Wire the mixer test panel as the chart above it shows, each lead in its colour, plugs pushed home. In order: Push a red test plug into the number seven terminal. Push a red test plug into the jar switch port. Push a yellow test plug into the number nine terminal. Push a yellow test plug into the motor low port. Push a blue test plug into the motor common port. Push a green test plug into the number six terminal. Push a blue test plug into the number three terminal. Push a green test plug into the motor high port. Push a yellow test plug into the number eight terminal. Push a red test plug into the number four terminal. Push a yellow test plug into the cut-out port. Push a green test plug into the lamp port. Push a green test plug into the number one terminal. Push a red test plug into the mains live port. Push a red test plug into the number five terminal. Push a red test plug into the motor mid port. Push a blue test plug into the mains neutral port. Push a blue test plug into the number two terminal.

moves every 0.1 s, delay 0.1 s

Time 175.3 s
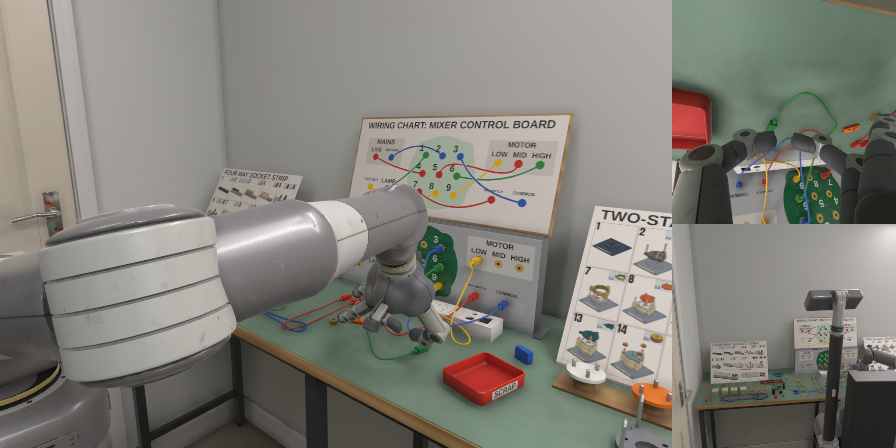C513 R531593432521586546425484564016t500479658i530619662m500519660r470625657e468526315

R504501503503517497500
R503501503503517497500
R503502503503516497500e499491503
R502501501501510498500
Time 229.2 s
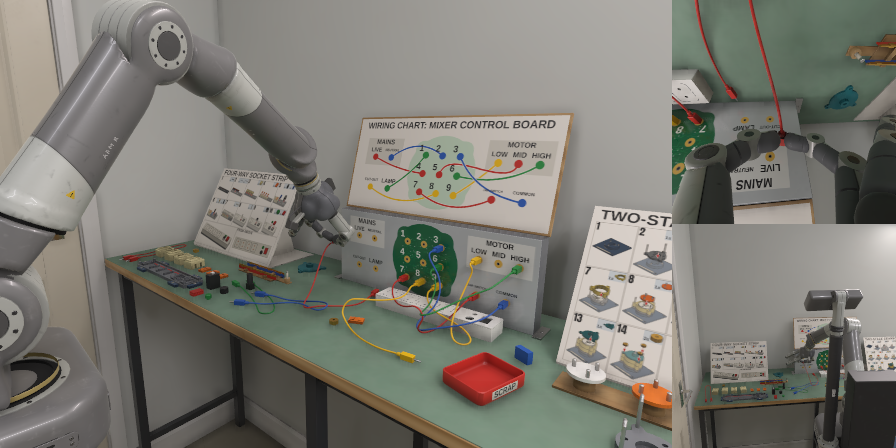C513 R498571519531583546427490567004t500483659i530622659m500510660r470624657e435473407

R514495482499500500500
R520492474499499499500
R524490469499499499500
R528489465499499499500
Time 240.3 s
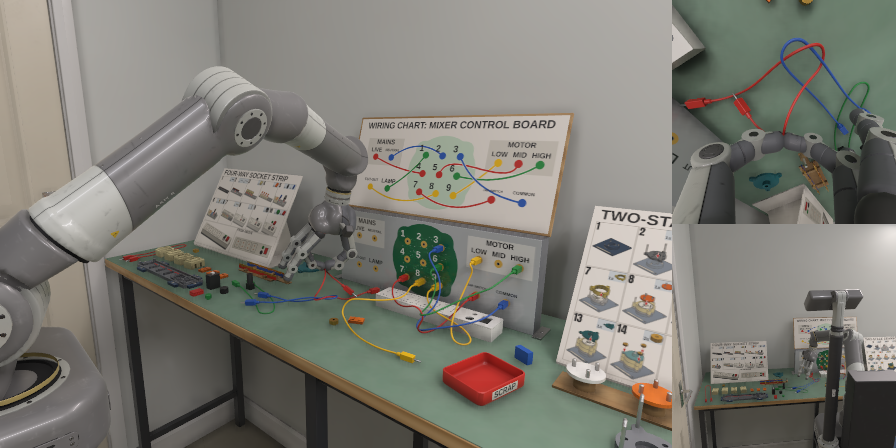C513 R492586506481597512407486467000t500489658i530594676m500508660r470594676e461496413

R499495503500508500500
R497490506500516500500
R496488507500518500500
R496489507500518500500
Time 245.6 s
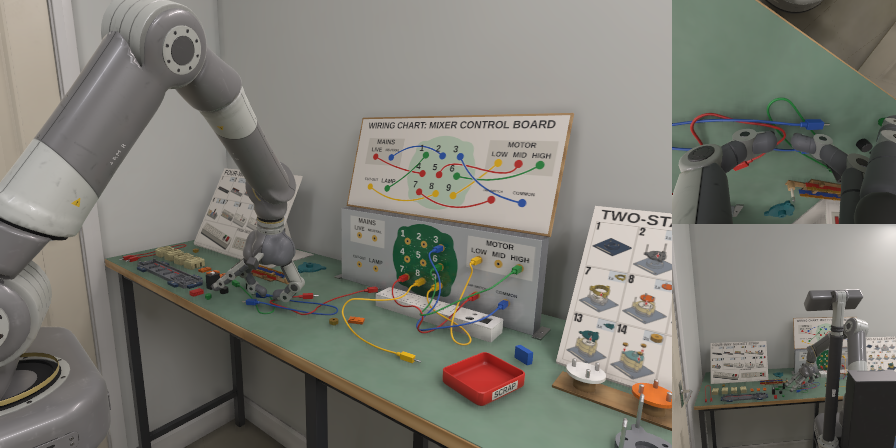C513 R460598492492598521406486530016t500479657i530624658m500519660r470624658e442473400

R507484501500503500500
R515481503500506500500
R523482506500509500500r500502498
R530486509499512500500
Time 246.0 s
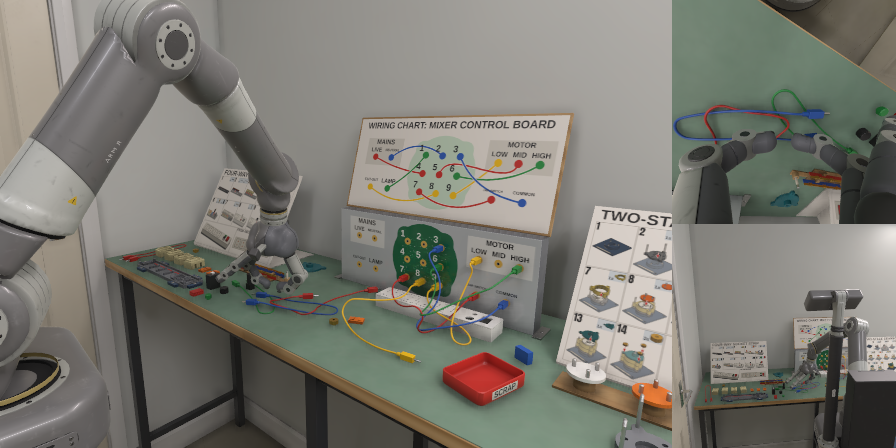C513 R465591493494597521408486536017t500479657i530624658m500519660r470623658e440472399

R532491510499514499500
R532496511500514499500
R532499511500514499500
R533503511500514499500
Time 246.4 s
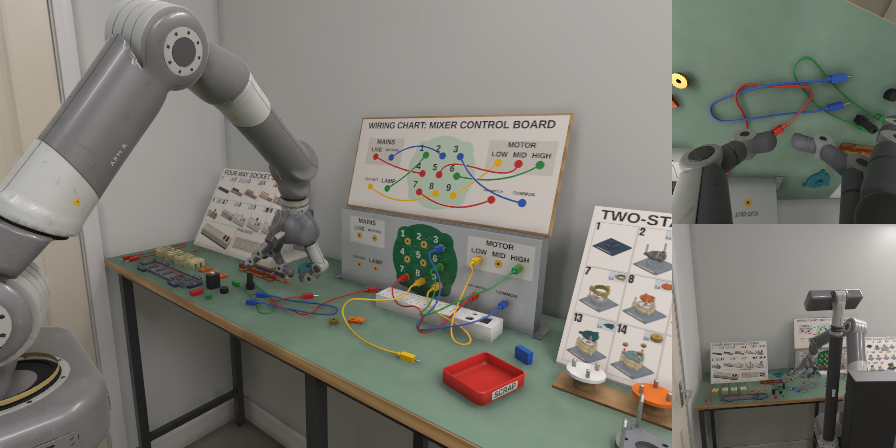C513 R480588498499598521417487555017t500479657i530624658m500519660r470623659e443476404

R532507512500514499500
R530512511499513499500
R527515510499512499500
R521515509500509498500
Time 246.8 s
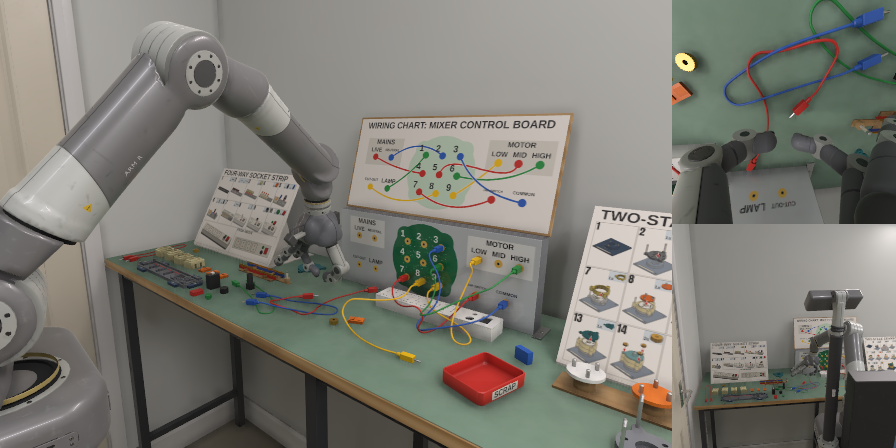C513 R494592503504598520431488571017t500479657i530624658m500519660r470623659e449483412

R515513506500506498500
R508508503500504499500
hold
hold
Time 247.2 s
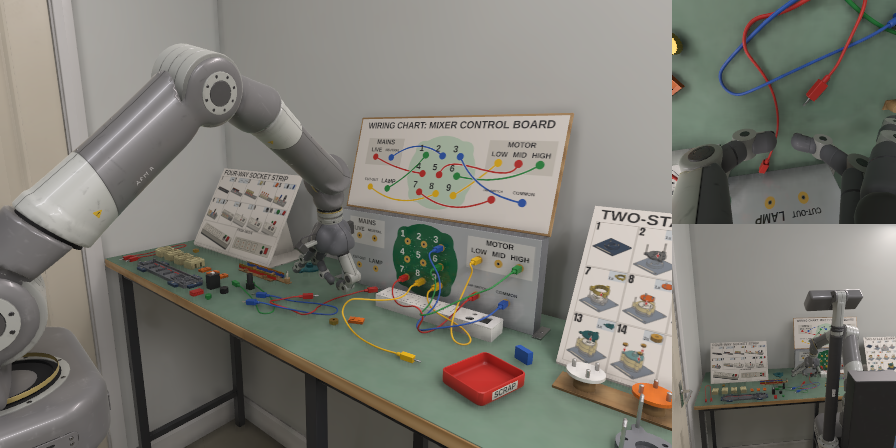C513 R499597505506598518437490577017t500479657i530624658m500519660r470623659e450486415

hold
R504505501500501500500
R507510502500503500500
R508512502501504499500
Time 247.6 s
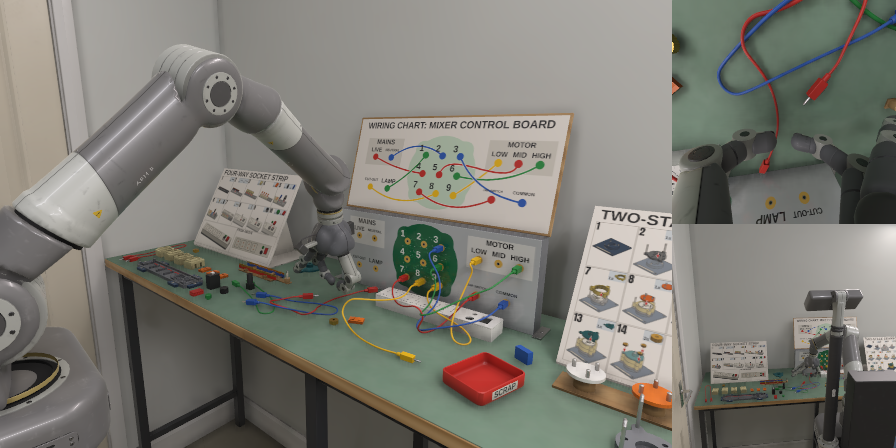C513 R501599505507598518439490578017t500479657i530624658m500519660r470623659e451488416

R507512502501504499500
R504511501
R502508501500501500500
R501504500
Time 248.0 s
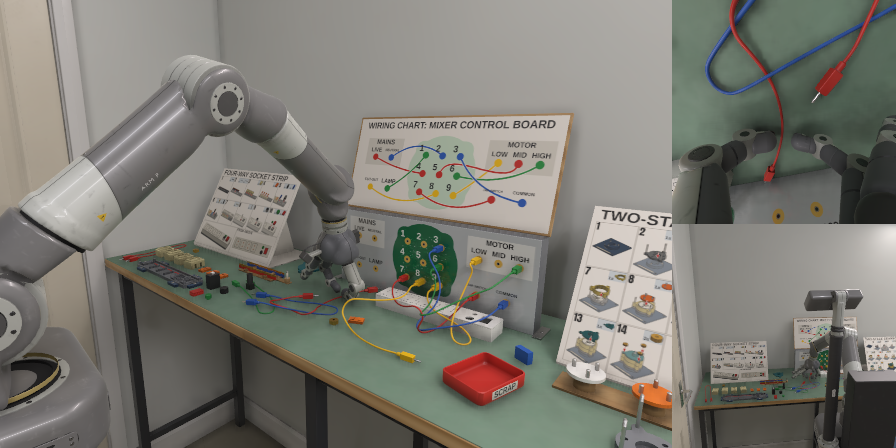C513 R503603506508598519442489581017t500479657i530624658m500519660r470623659e452490418

hold
Rt500500501
hold
Rt500503501m500496500r500502498
Rt500504501
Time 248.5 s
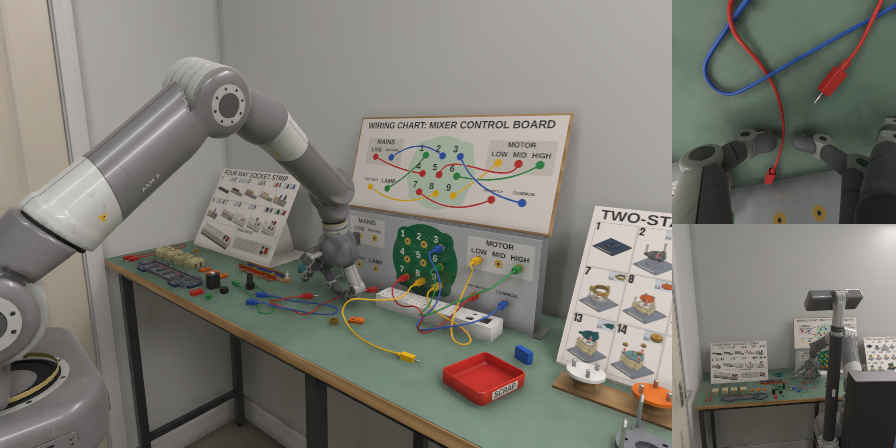C513 R503604506509598519442490581015t500480657i530624658m500518660r470623659e452490418

Rm500495500
Rt500504500m500495500
Rm500495500
Rt500503500m500495500
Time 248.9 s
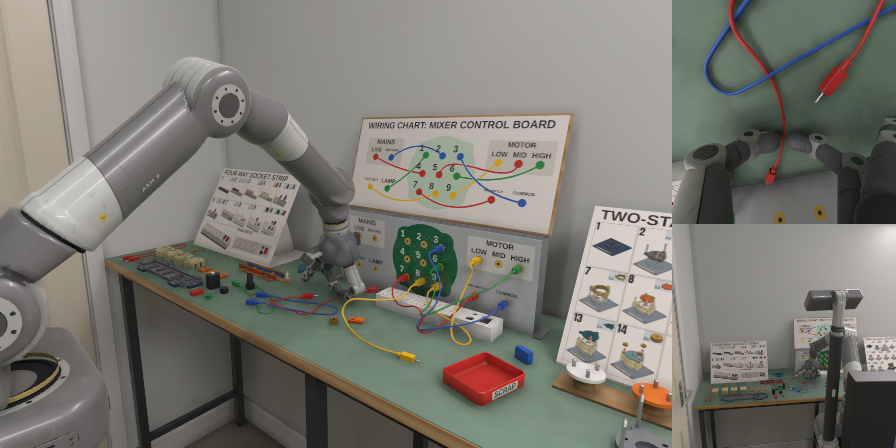C513 R503604506509598519442490581004t500484657i530624658m500511660r470622660e452490418

Rt500503500m500495500
Rt500503500m500496500
Rt500504500
Rt500504501m500496500
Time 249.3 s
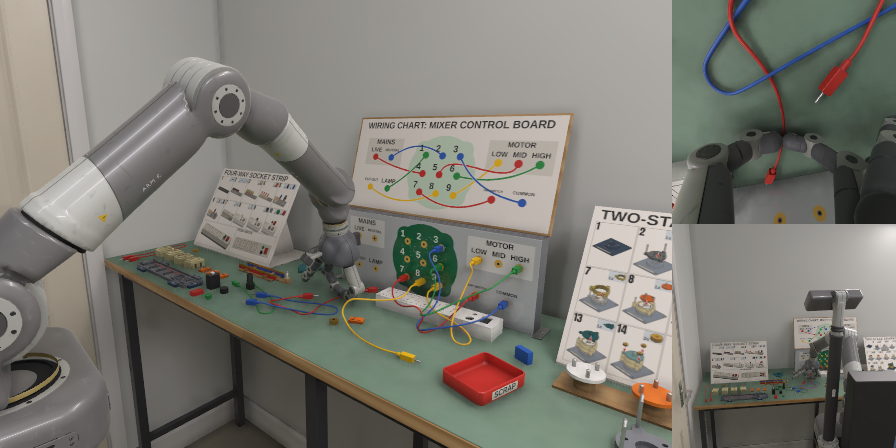C513 R503604506509598519442490581000t500487657i530624658m500508660r470622660e452490418

Rt500504501m500495500
Rt500504501
Rt500505500m500495499
Rt500505499
R499501500t500506499
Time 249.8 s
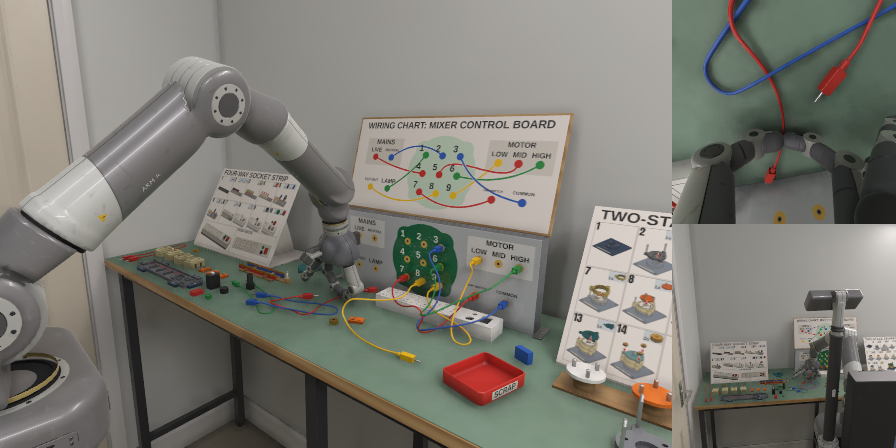C513 R503603506509598519442490581000t500489659i530624658m500508662r470622660e452490418

R497498497500499500500
R493494492501497501500t500501498m500496497
R489492485501493501500t500504497i500499500m500492495r500502498
R487492480501491501500t500506495i500496504m500488492r500498502
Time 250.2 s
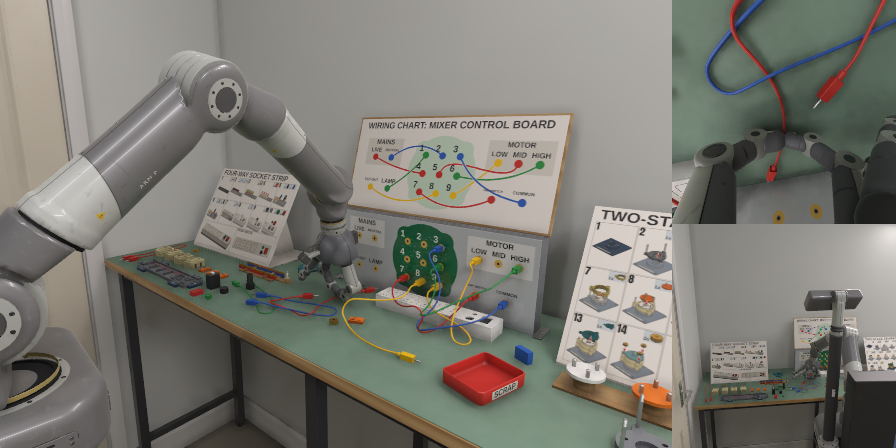C513 R500601502507598520438489577000t500490659i530623658m500508662r470622660e451487414

R486496480501492502500t500508495i500492507m500486492r500494505
R485498481501494502500i500492507r500492507
R486499483i500491506r500492506
R488499486500499501500i500493505r500493505
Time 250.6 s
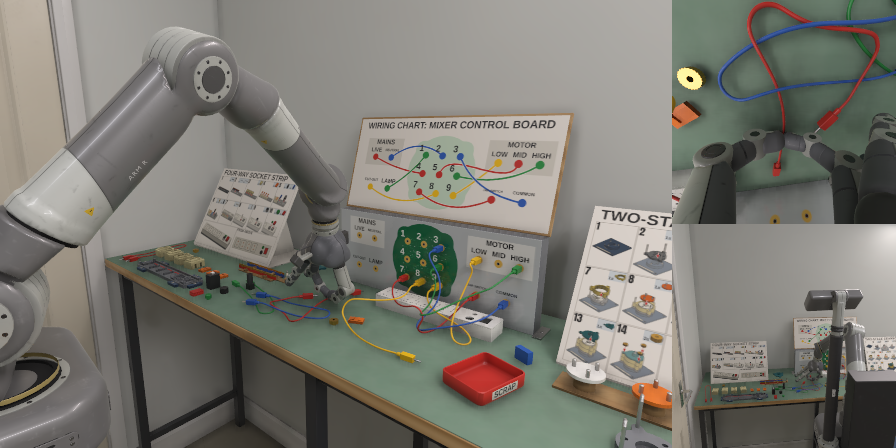C513 R493600493503597522431486571000t500490659i530610669m500507662r470612667e450481406

R493500492i500496503r500494504
R498500498r500495504
Rr500496503
Ri500501499r500498501
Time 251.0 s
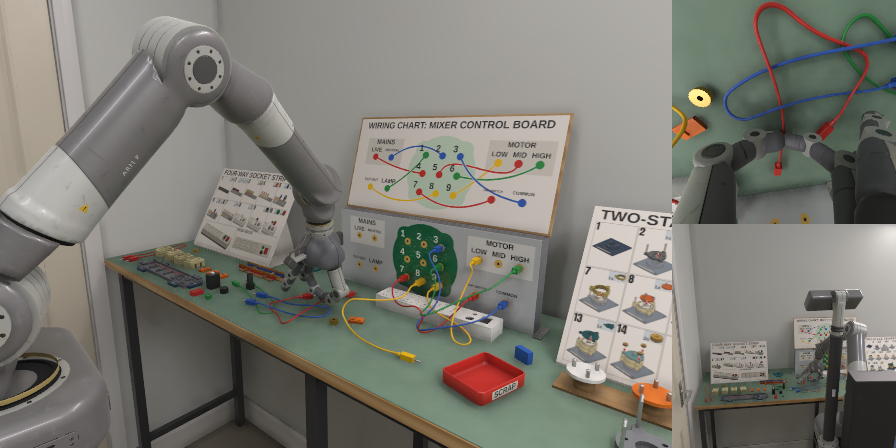C513 R492600492503598522431486571000t500490659i530608670m500507662r470607671e449480404

Rm500487492r500501499
Rt500503496i500504497m500492494r500506496
Rt500495499i500511492m500503497r500511492
Rt500490500i500515488m500510498r500510492
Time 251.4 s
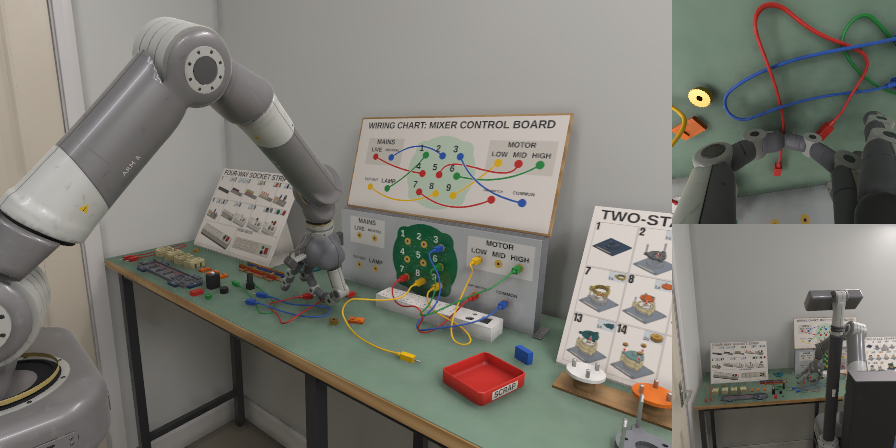C513 R492600492503598522431486571000t500489658i530612667m500507661r470613667e449480404

Rt500490500i500513490m500512499r500506495
Rr500506495
Rm500504500r500507495
hold
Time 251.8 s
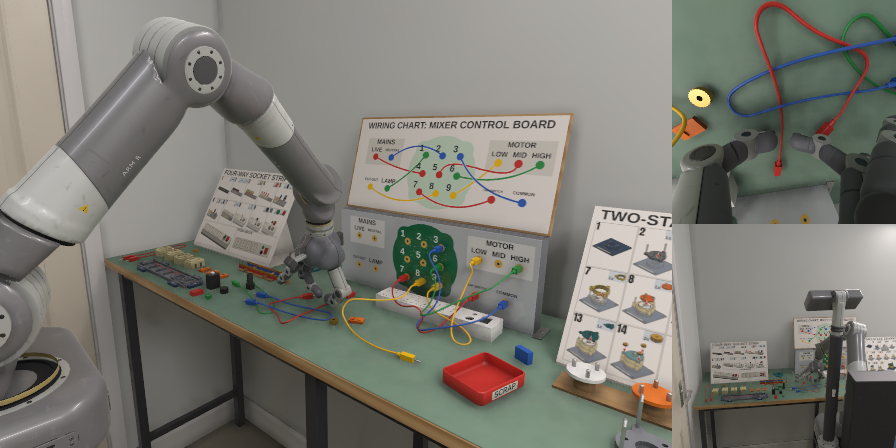C513 R492600492503598522431486571016t500479658i530624658m500519660r470615665e449480404

hold
Rr500507494
R500499500
R501492501501500499500
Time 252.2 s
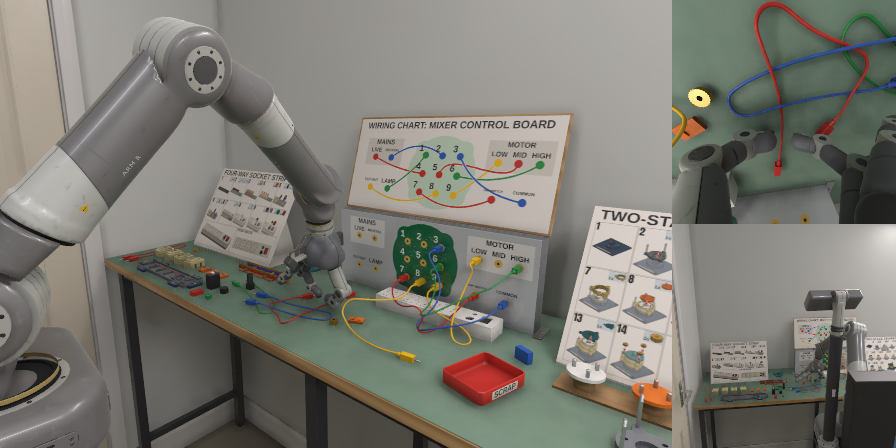C513 R492600492503598522431486571017t500479658i530624658m500519660r470623658e449480404

R502485502503501497500
R504484503506503494500t500501500
R507488505509504491500
R508493507511504489500
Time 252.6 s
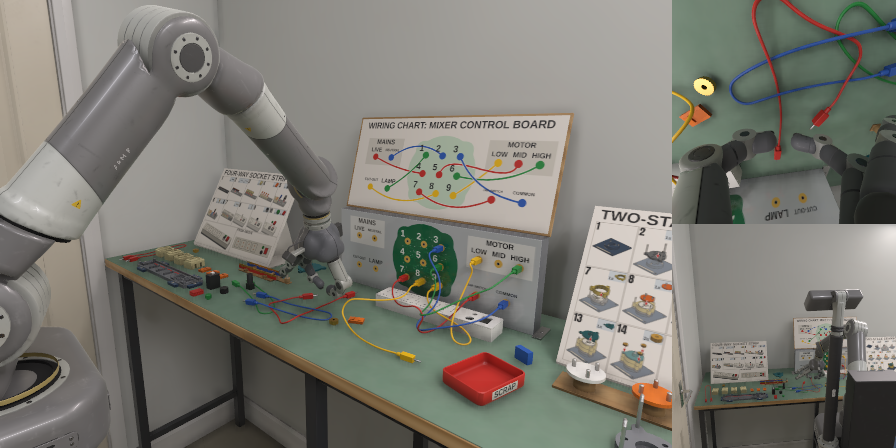C513 R494594494512595530432486572016t500479658i530624658m500519660r470625657e444475401

R509497508511504489500
R510499510511504489500
R511500511510504490500
R512501511507503493500
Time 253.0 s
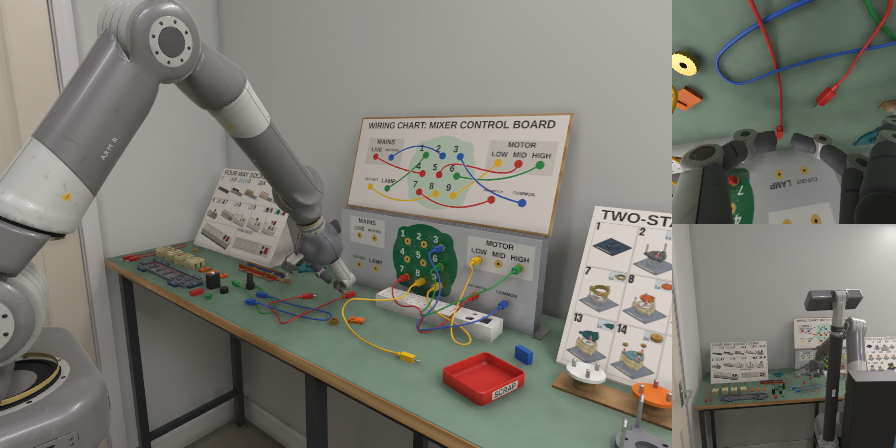C513 R499593498529586543435484574016t500479658i530624658m500519660r470625657e438472403

R511502510504501496500
R507502507
hold
R500499500500500499500
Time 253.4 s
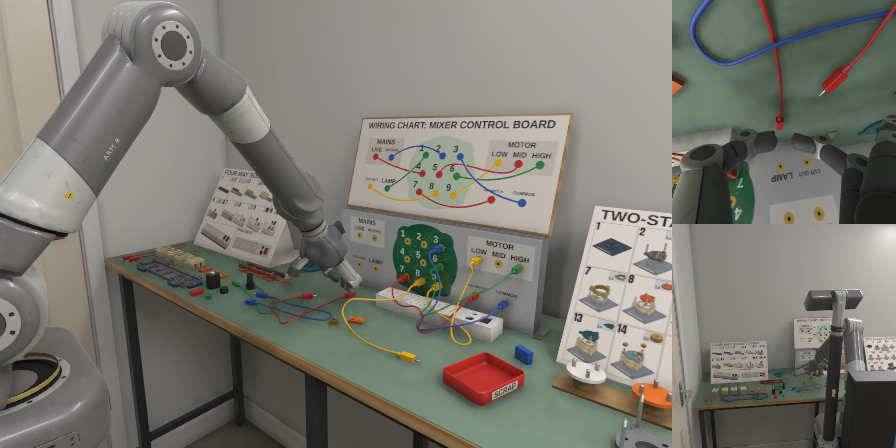C513 R502593501532583546435484574016t500479658i530624658m500519660r470625657e439474405

hold
hold
R502507501500502500500
R503513503500503500500
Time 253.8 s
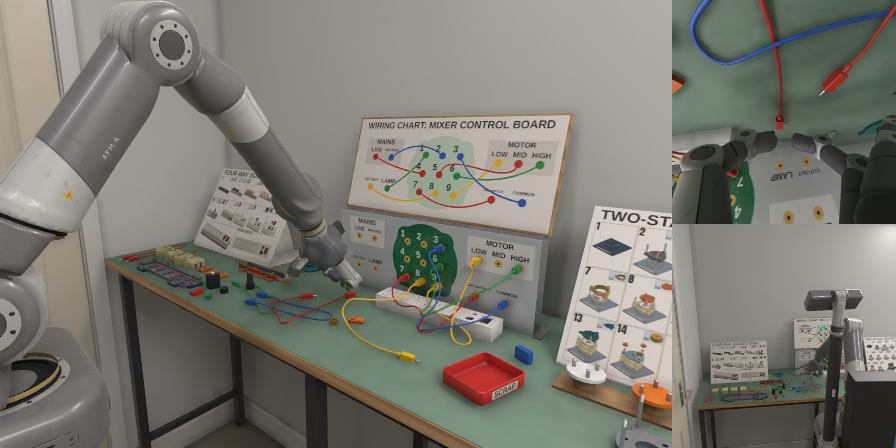C513 R503595502533583545436484575016t500479658i530624658m500519660r470625657e438474407

R503517504500503500500
R504516503500503500500
R504512503
R503509503
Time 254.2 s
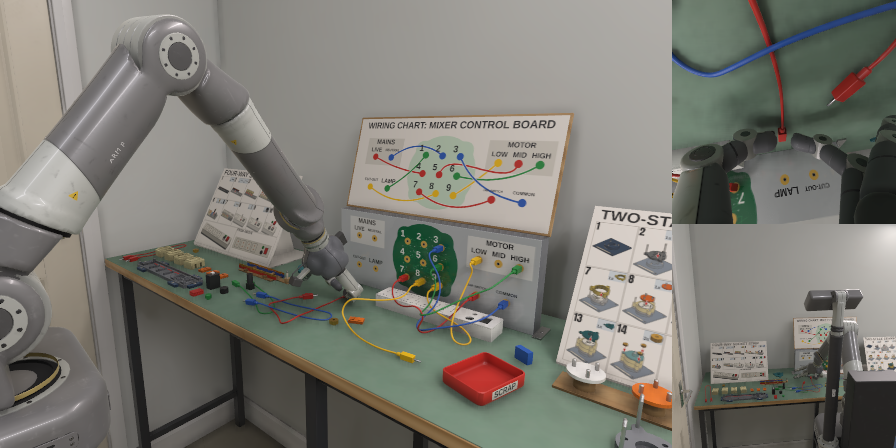C513 R504602503534583544439484577016t500479658i530624658m500519660r470625657e439477413

R503504502
hold
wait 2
Rt500505500m500496500
hold
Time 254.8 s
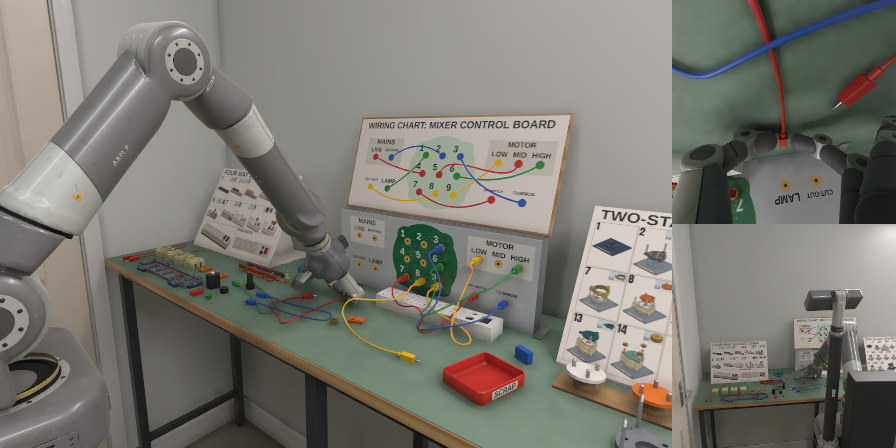C513 R505602504534583544439484577016t500480658i530624658m500519660r470625657e439478414

Rm500496500
Rt500504500m500495500
Rt500503500
Rt500504500m500495500
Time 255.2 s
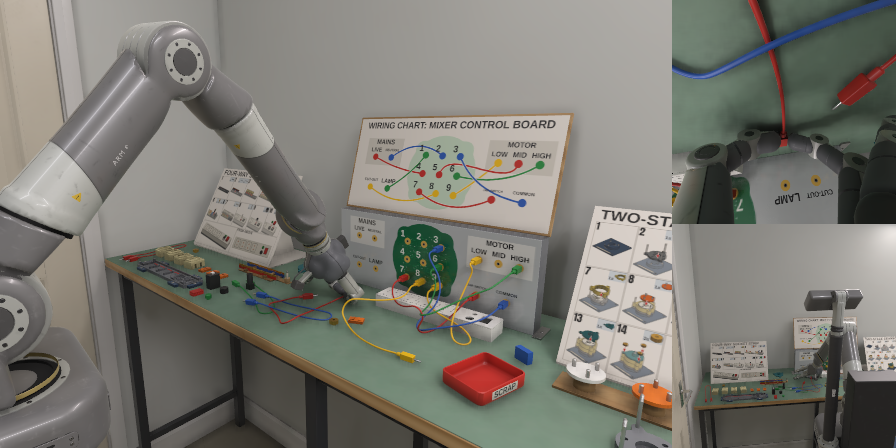C513 R505602504534583544439484577006t500485658i530624658m500513660r470625657e439478414

Rt500502498m500496498r500499500
Rt500507495i500497502m500488492r500496503
Rt500511491i500494505m500480486r500493506
Rt500513491i500491507m500479486r500492506
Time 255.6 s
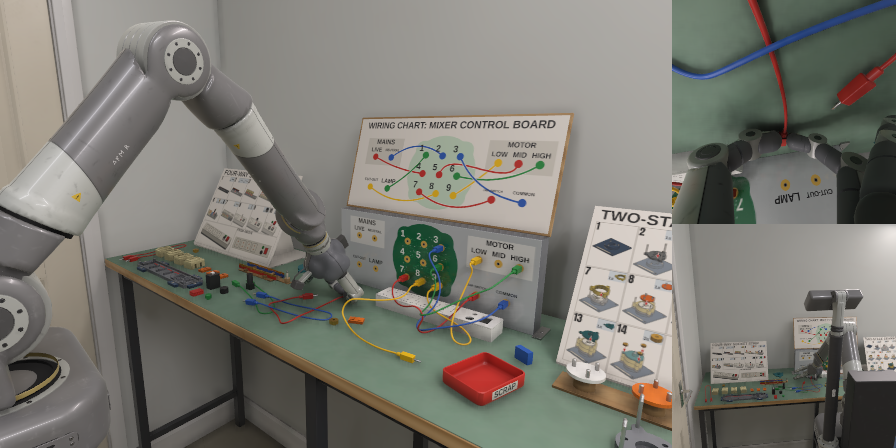C513 R505602504534583544438484577005t500485658i530620661m500513660r470622659e439478414

Rt500514491i500493505m500478486r500492506
Ri500495503r500492506
Ri500499501r500492505
Rr500492505
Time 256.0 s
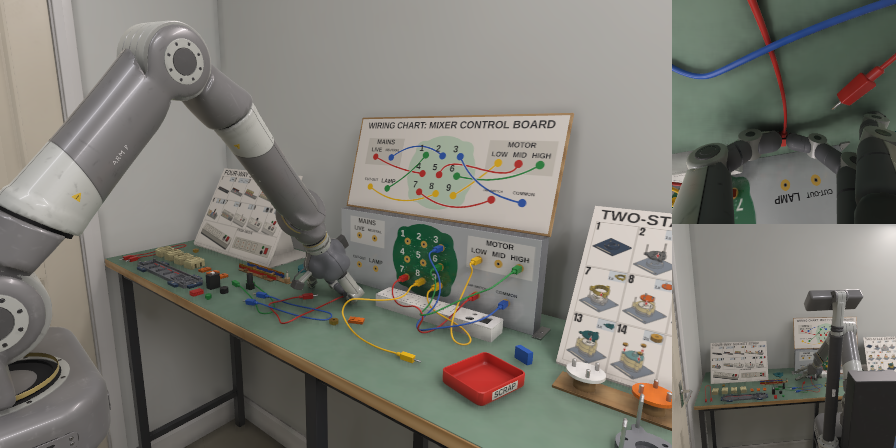C513 R505602504534583544438484577004t500485658i530608670m500513660r470612667e439478414

R501498499i500501500r500492505
R500494500r500492505
R500487501500499499500r500492505
R501481501500498499500i500498501r500493503
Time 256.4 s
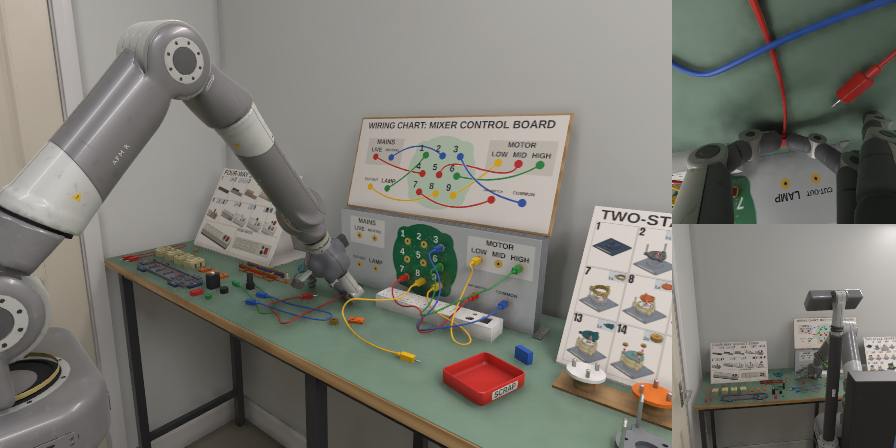C513 R505600504534583544438484577004t500485658i530608670m500513660r470602673e439477412

R502474501500497500500i500496502
R503468502500496500500
R506463501500496500500i500496502r500498501
R509459500500495501500i500495502
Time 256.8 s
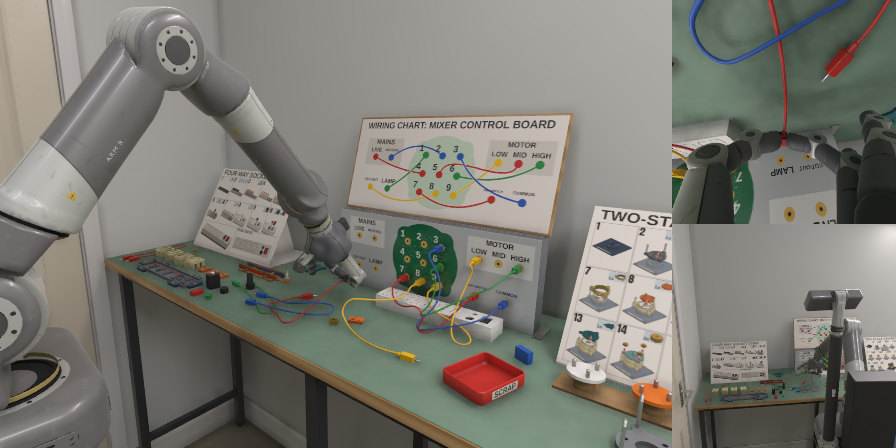C513 R506586504533583546434485574004t500485658i530604672m500513660r470596675e439473404

R512460499500494501500
R513465498500495500500i500495502
R510472498500496500500i500495502
R508478498500497501500
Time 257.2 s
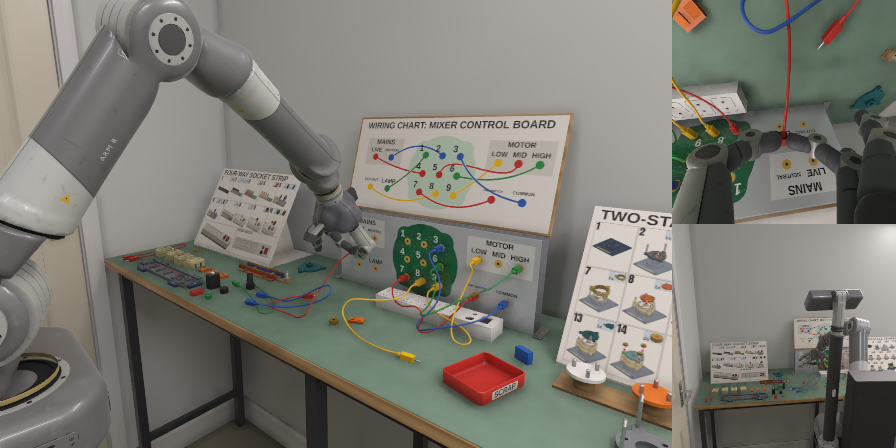C513 R511570504529583548429485568004t500485658i530597675m500513660r470595676e442472395

R507485499500498501500
R503494500
hold
hold
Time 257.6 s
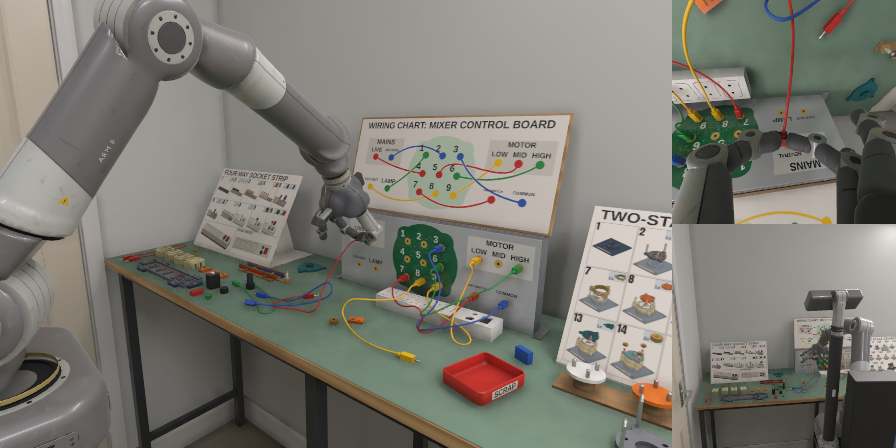C513 R513566503527583549427485567004t500485658i530595676m500513660r470595676e443472394

hold
hold
Ri500511494r500513493
Ri500513493
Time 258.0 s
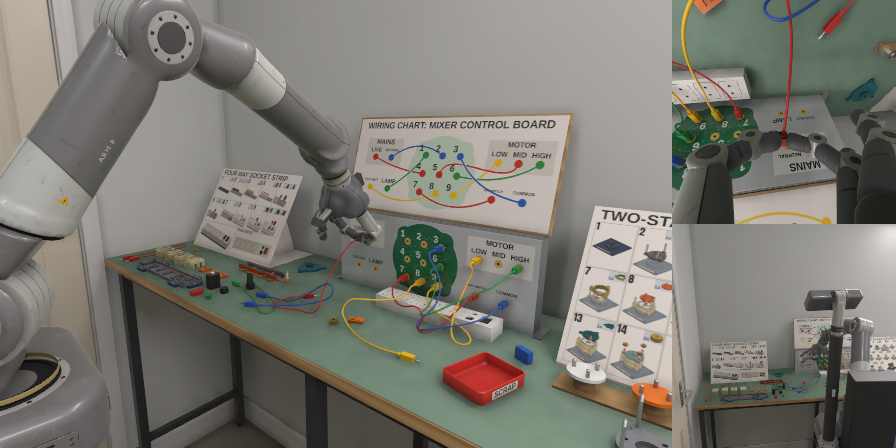C513 R513566503527583549427484567004t500485658i530597675m500513660r470597675e443472394

Ri500513493r500513492
Ri500513492r500513492
Ri500513491r500513491
Ri500512491r500512491
